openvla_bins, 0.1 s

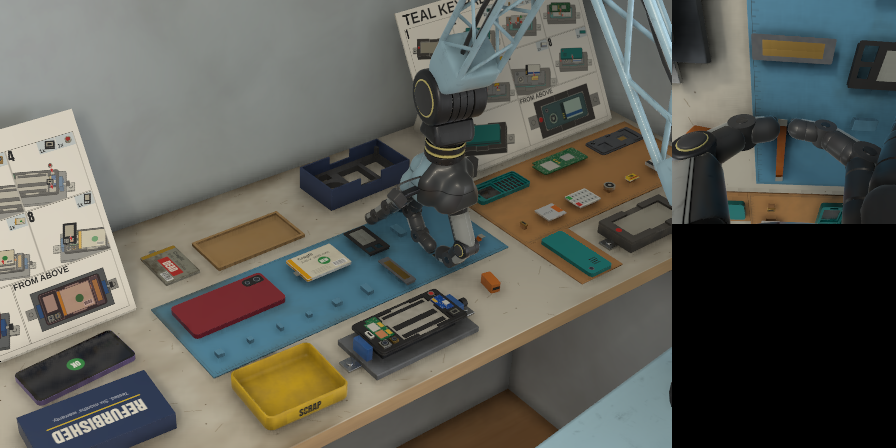R 154 47 1730, -2 83 56, -59 -46 66, 7, tips 0 -16 158, 30 123 159, 0 14 160, -30 123 158. Camera 1872, 1 -83 -56

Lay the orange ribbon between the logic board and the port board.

128 128 128 128 128 128 4 128 130 128 128 128 128 128 126 128 128 128 128
